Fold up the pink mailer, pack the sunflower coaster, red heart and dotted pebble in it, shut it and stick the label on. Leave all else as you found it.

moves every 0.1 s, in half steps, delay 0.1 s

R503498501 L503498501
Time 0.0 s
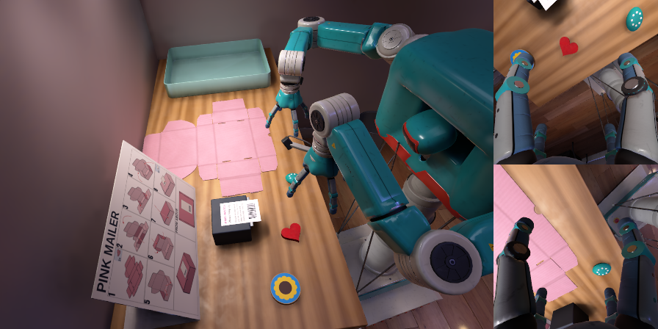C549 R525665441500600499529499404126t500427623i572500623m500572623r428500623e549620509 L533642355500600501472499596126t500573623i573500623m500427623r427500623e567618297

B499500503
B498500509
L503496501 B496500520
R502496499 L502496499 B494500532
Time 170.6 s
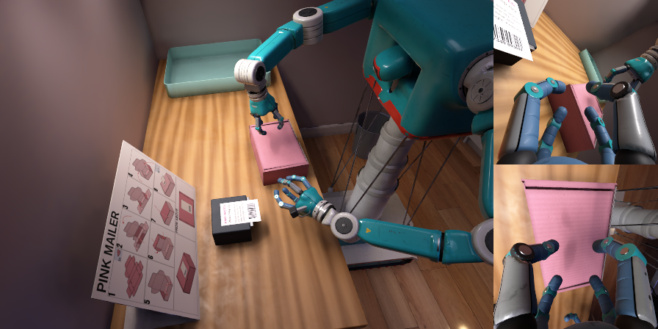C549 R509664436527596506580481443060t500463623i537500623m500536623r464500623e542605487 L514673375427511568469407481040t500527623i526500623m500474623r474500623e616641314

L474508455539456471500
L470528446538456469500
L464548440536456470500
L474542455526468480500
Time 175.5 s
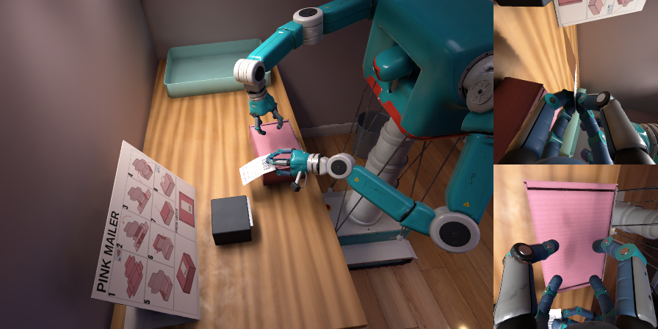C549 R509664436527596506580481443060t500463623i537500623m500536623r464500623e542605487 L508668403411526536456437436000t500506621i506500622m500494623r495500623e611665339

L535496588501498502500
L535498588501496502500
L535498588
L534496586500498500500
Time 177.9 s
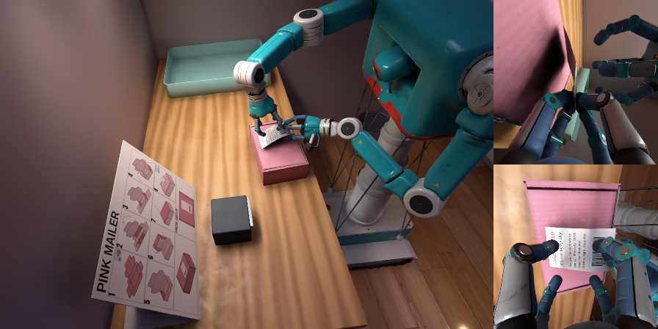C549 R509668436527596506580481443060t500463623i537500623m500536623r464500623e543608486 L522672440412527538454438437000t500506621i505500622m500494623r495500623e616677366

R502534499 L510520502502498490500i469498472r535498468
R503514501 L510520502502500487500i469498472r535498468
R505510502 L505514502502500490500i469498472r534498468
R508520503 L503504501i469498472r535498468
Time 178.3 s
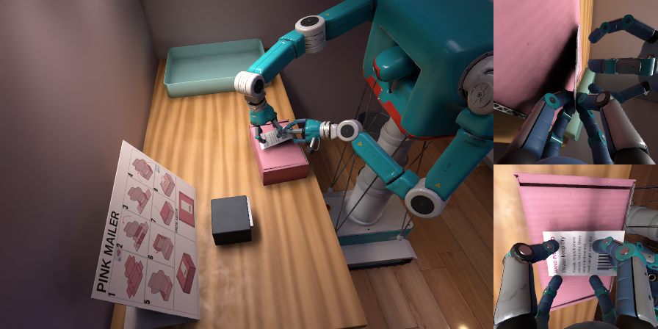C549 R509674436527596505580480443060t500463623i537500623m500536623r464500623e544611485 L524676440414533538449443435000t500506621i506500622m500494623r495500623e616677366

R510530502 Li469498472r535498468
R505532502 Li469498472r535498468
R504524500 Li469498472r535498468
R503518501r498500501 Lt500481486i467498469m500532470r536498465
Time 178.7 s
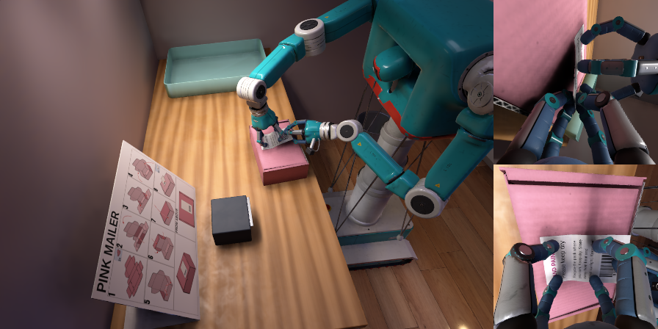C549 R510680436527596506580481443059t500464623i537500623m500536623r465500622e545614484 L524677440414534538449443435000t500506621i506500622m500494623r495500623e616677367

Rr497500501 Lt500478483i465498464m500534465r539498460
Rr496500502 Lt500476480i462498458m500537460r541499454
Lt500475478i462499455m500538457r541499451
Rr495500502 Lt500486491i476499482m500524482r527499480
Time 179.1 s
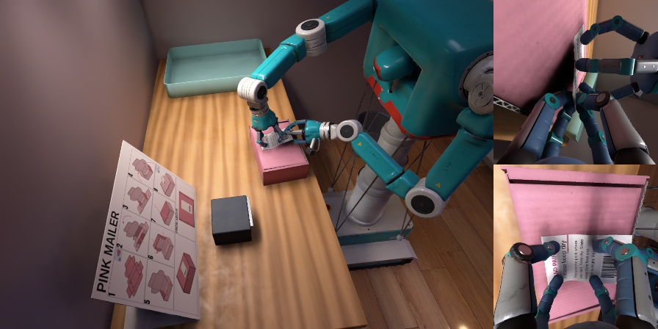C549 R510680436526596506580482443058t500464622i537500623m500536623r466500622e545614484 L524677440414534538449443435000t500505621i505500622m500495622r495500623e616677367

R504518503r494500502 Lt500501500i500500501m500501500r501500500
Rt500497501r493500502 Lt500502500i501500500m500499500r499500500
Rr492500503 Lt500502500i503500500m500498500r498500500
Rt500497502 Lt500503500i503500499m500497499r497500499
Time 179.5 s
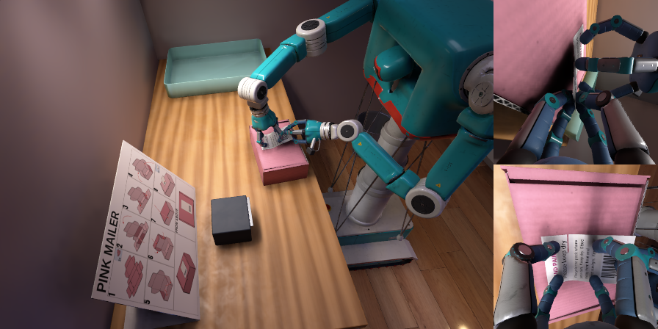C549 R510680436525597506580482443058t500465622i537500623m500536623r466500622e545614484 L524677440414534538449443435003t500508622i508500624m500492624r492500624e616677367

Rr491500503 L497496499t500506500i507500499m500493499r491500499
Rt500496502 Li508500499m500492499r490500498
Rr490500503 L499494498t500504501i508500500r493500500
Lt500502501i507500500m500497500r497500500
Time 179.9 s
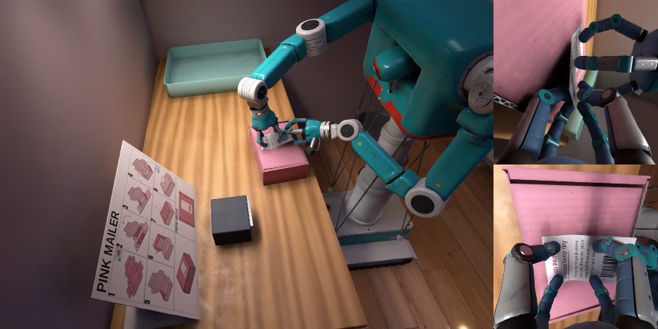C549 R510680436525597506580482443058t500465623i537500623m500536623r466500623e545614484 L524676440414534538449443435015t500514622i513500622m500486622r485500622e616677367

Rt500494501r489500502 Li506500501m500499501r500500501
hold
Rr488500502 Lr501500500
R505518502500500496500t500493502 Lt500501500
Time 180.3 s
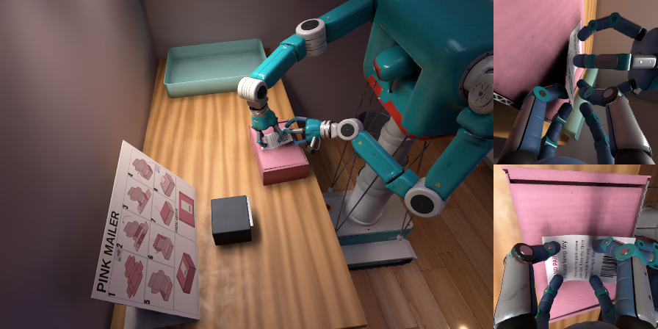C549 R510680436525597505580482443058t500465623i537500623m500536623r466500623e545614484 L525676441414534539449444435018t500515623i517500622m500484623r484500623e616677367

Rr487500503
Li503500502
Rt500492502r486500503 Li502500502
L501500497
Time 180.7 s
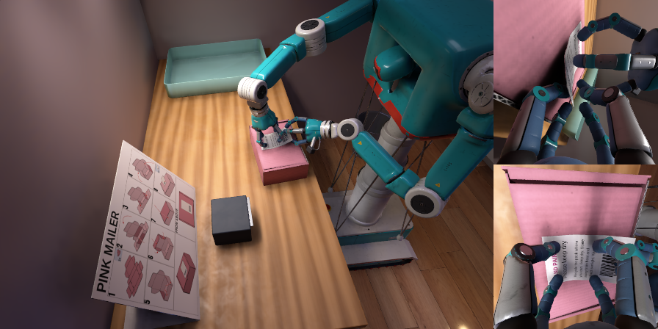C549 R510680436525597505580482443058t500465623i537500623m500536623r466500623e545614485 L525676440414534538449443435019t500516623i518500623m500484623r484500623e616677367

Rr485500502 L505498497i500500501
Rt500491502r484500502 L509498500
L510498502
Rt500490502r483500502 L510498502i498500499
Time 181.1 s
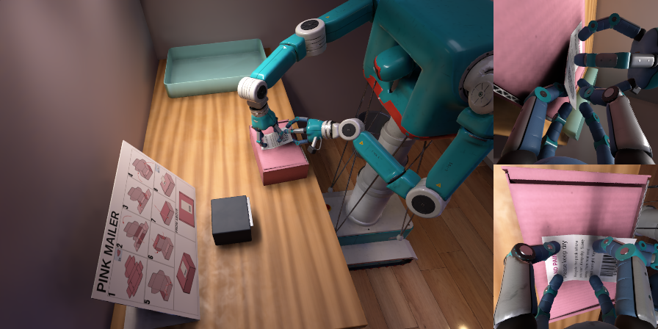C549 R510680436525597505580482443058t500465623i537500623m500536623r466500623e545614485 L526676440414534538449443435019t500516623i519500625m500484623r484500623e617677367

Li496500498
Rr482500502 L504496500i494500497
Rt500489501
Rr481500501 Li499500499
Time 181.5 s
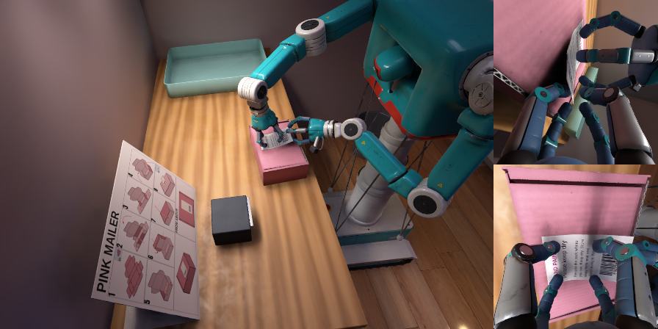C549 R510680436525597505580482443058t500465623i537500623m500536623r466500623e545614485 L527676440414534538449443435019t500516623i516500624m500484623r484500623e618677367

hold
hold
Rt500489502r481500502 L496500500
Rr481500502
Rt500489502r480500502 L496500500
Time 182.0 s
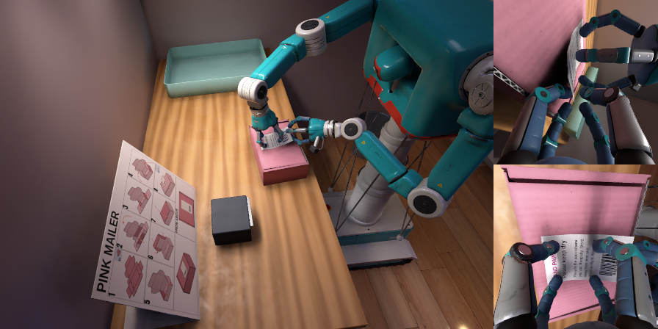C549 R510680436525597505580482443059t500464623i537500623m500536623r464500623e545614485 L527676441414534538449443435019t500516623i516500623m500484623r484500623e618677367

hold
hold
L504498500
Rr480500502 L513498502
L522498504
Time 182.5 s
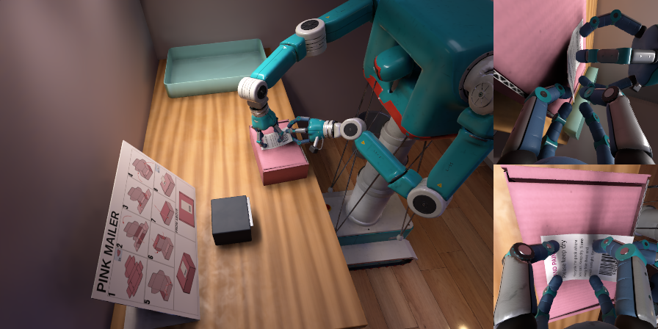C549 R510680436525597505580482443059t500464623i537500623m500536623r464500623e545614485 L528676441414534538449443435019t500516623i516500623m500484623r484500623e619678367

L532496506
L545496508
R504520503501500497500r479500501 L549494504500502500500
R505520504499500507500 L536490474502508499500e529494460
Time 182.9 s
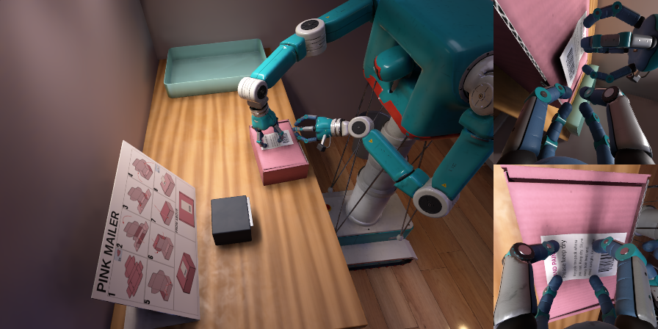C549 R510680436525597505580482443059t500464623i537500623m500536623r464500623e545614485 L536675442414534538449443435019t500516623i516500623m500484623r484500623e626678367

R505520504498500517500e477506559 L518488443502516499500e505480414
R503520505496500522500t500491501e478500561 L509486426500520500500e488462382
R502520504495500525500r480500502 L506484420500522500500e482446370
R500520504497500524500 L500486419499526498500e478428367
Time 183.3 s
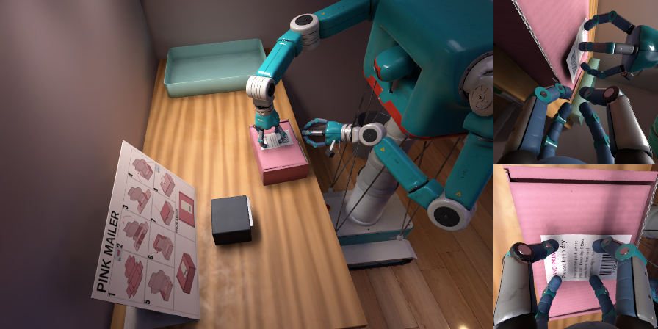C549 R511680436510599502582493444062t500461623i537500623m500536623r461500623e539613498 L541673430419534548442443442019t500516623i516500623m500484623r484500623e625671345

R502520504498502522500t500503500i494500499m500494499r499500501 L495488417499526498500e474408369
R500518504498502513500t500518496i480500494m500480494r520500495 L490486417500526500500e471390375
R499514503t500531490i465500485m500465485r538500485 L490486417502526499500e473376388
R500496504t500534485i462500478m500462478r546500476 L490488417502526499500e472364404
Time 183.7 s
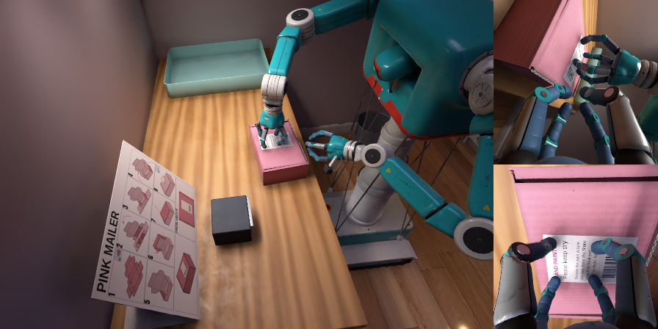C549 R510682436496600498582503443034t500472621i519500618m500519618r475500620e538613503 L540669411432534565430444456019t500516623i516500623m500484623r484500623e620648318

R507472501t500494502i514500505m500515505r491500503 L492486421500526500500e469358424
R528468506t500478508i529500512m500530512r472500511 L494488442500518500500e479398455
R555486510 L498494474
R548504509t500490502
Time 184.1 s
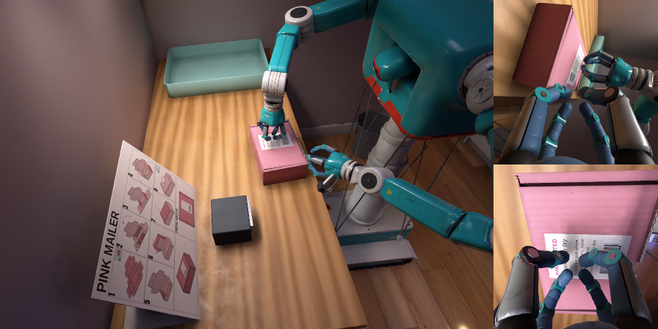C549 R515678437497600499582502443045t500469622i527500622m500527622r473500622e537611507 L539668400441534573425444465019t500516623i516500623m500484623r484500623e616628307

R522512504 L503498501
R504520500
R500524500
R501518502i501500500
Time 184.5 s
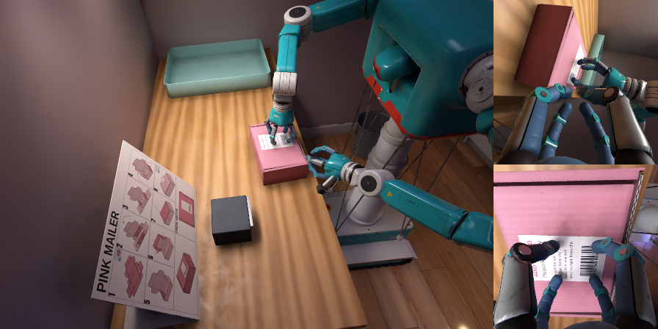C549 R519682438497600499582502443059t500463623i536500623m500536623r464500623e538613507 L539668400441534573425444465019t500516623i516500623m500484623r484500623e616628307

hold
hold
hold
R501514502503500501500i501500501
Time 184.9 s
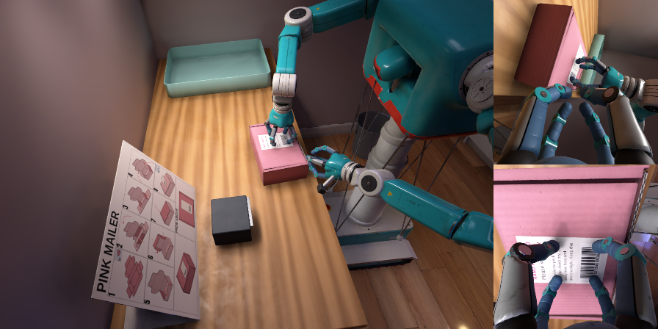C549 R519682438497600498582501443059t500463623i536500623m500536623r464500623e538613507 L539668400441534573425444465019t500516623i516500623m500484623r484500623e616628307

Rm500501501
hold
Ri502500501
Rr499500501
hold
L500498500
hold
L500498500
hold
Rm500502501
Ri503500501m500502502
R501506502t500495500i508500501m500508502r493500501 Lt500507500i507500500m500493500r493500500
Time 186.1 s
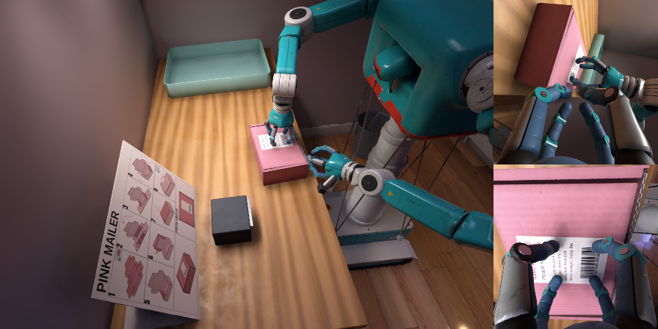C549 R519682438497600499582502443059t500463623i536500623m500536623r464500623e538613507 L539667400441534573425444465019t500516623i516500623m500484623r484500623e616628307

R501484502i510500501m500509502r492500501 Lt500516500i516500500m500485500r484500500
R498460514i509500501m500510501r491500501 Lt500523500i523500500m500477500r477500500
R494442544i502500500m500504500r497500500 Lt500519500i520500500m500480500r480500500
R489440574i498500499m500499499r501500499
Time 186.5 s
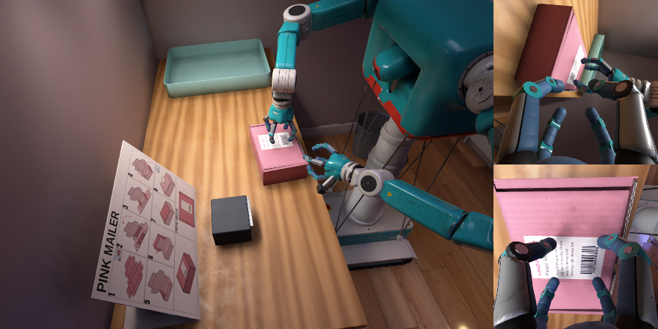C549 R518675442497600500582502443073t500459623i545500624m500545624r456500624e536609512 L539667400441534573425444465059t500537623i535500623m500465624r465500623e616628307

R485444584m500497499 Lr493500500
R487444583 Li503500500r497500500
R488444581i499500500e505462579
R489452569e507464566
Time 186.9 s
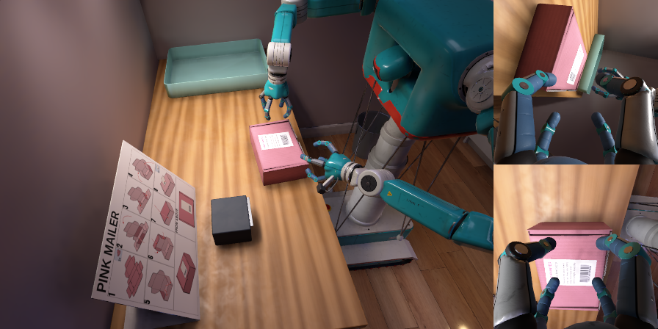C549 R515663460497600499582502443070t500459623i542500623m500542623r458500623e536602530 L539668400441534573425444465070t500542623i541500623m500459623r459500623e616628307

R495474539
hold
R501496497500500500500
hold
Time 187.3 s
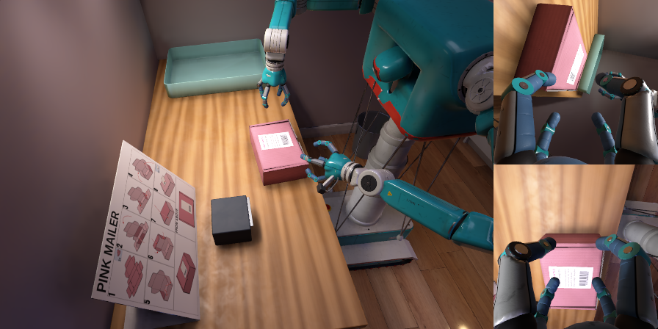C549 R514660465497600499582502443070t500459623i542500623m500542623r458500623e537599534 L539667400441534573425444465070t500542623i541500623m500459623r459500623e616628307

hold
hold
L503498501
R501498502
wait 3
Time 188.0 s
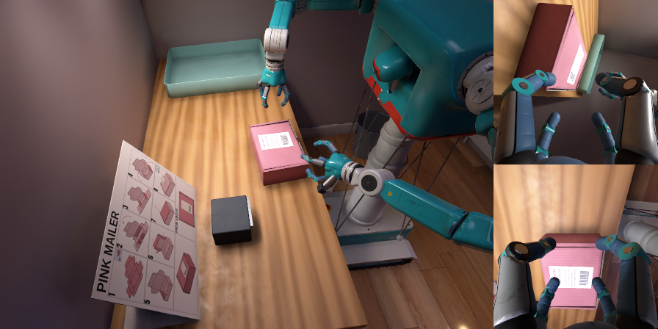C549 R514660465497600499582502443070t500459623i542500623m500542623r458500623e537599534 L539667400441534573425444465070t500542623i541500623m500459623r459500623e616628307

hold
hold
hold
hold
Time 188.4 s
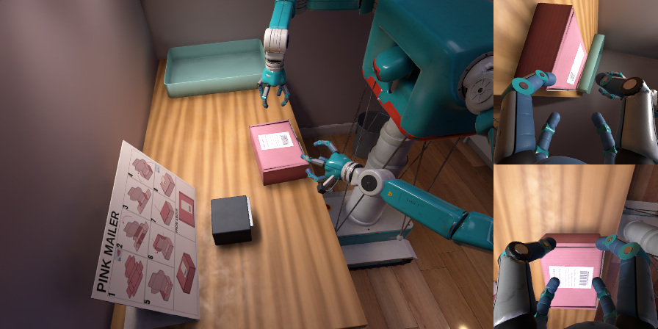C549 R514660465497600499582502443070t500459623i542500623m500542623r458500623e537599534 L539667400441534573425444465070t500542623i541500623m500459623r459500623e616628307

hold
hold
hold
hold
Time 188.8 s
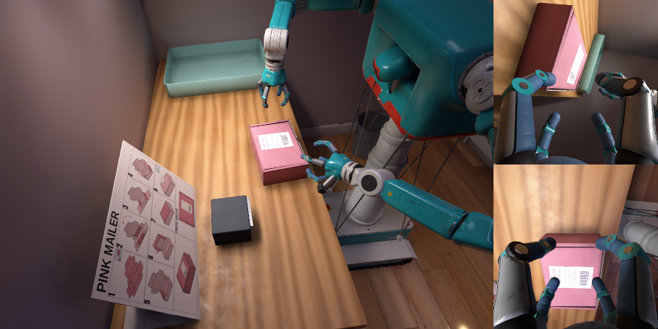C549 R514660465497600499582502443070t500459623i542500623m500542623r458500623e537599534 L539667400441534573425444465070t500542623i541500623m500459623r459500623e616628307

done
